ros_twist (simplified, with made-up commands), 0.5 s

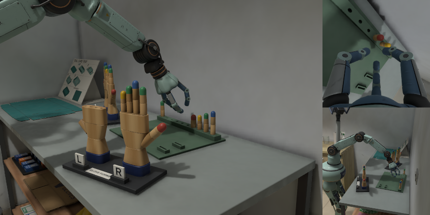R 747 -57 121, 49 -15 -86, 14 -96 26, 34, tips 0 -25 147, 22 13 147, -21 13 146. Base. Camera 24 -882 372, 59 78 -22, 79 -61 -3

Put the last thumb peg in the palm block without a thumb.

twist: {linear: {x: 0.066, y: 0.000, z: -0.034}, angular: {x: -0.03, y: -0.07, z: 0.05}}
gripper: {position: 0.035}
thumb: {thumb_x: 0.000, thumb_y: 0.000, thumb_z: 0.000}
index: {index_x: 0.000, index_y: 0.000, index_z: 0.000}
middle: {middle_x: 0.000, middle_y: 0.000, middle_z: 0.000}
cmd_vel: {linear: {x: 0.000, y: 0.000}, angular: {z: 0.000}}
